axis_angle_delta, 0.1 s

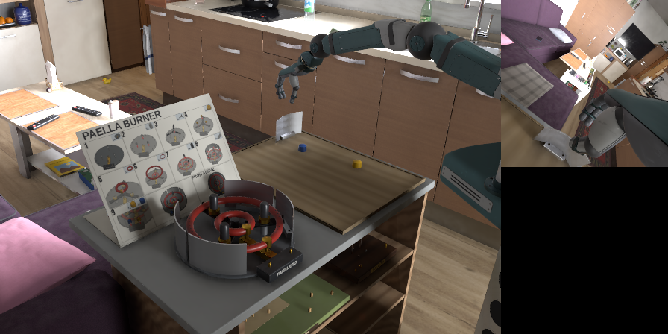R 755 389 167, 4 5 -100, 89 44 6, 34, tips 15 23 124, 21 71 125, 4 71 125. Base. Camera -802 927 751, 86 -23 -46, -25 -97 1

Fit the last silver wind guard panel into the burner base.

position: 2.1 -1.0 -1.0; rotation: -0.43 -0.73 0.53 3.7; gripper: 3.4; thumb: 0.0 0.1 0.0; index: 0.0 0.0 0.0
base: 0.0 0.0 0.0
